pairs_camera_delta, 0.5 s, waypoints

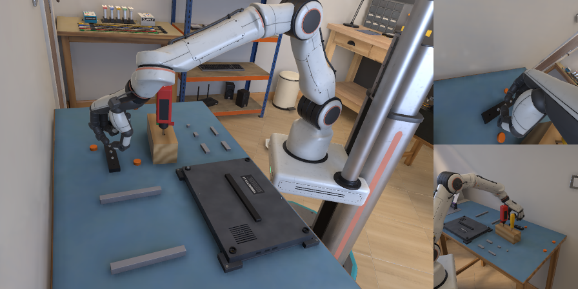R -296 6 862, -13 85 52, -85 -37 39, 3, tips 25 49 155, 25 84 157, 9 61 106, -15 57 94, -31 55 85. Base. Camera 1345, 13 -84 -52

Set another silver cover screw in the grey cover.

position x=-4 y=+37 z=+23 rotation rx=+0.0 ry=+0.4 rz=+0.1 grip=-1 thumb thumb_x=+0 thumb_y=+0 thumb_z=+0 index index_x=+0 index_y=+0 index_z=+0 middle middle_x=+0 middle_y=+0 middle_z=+0 ring ring_x=+0 ring_y=+0 ring_z=+0 little little_x=+1 little_y=-1 little_z=-1 | base forward=+0 left=+0 turn_left=+0.0
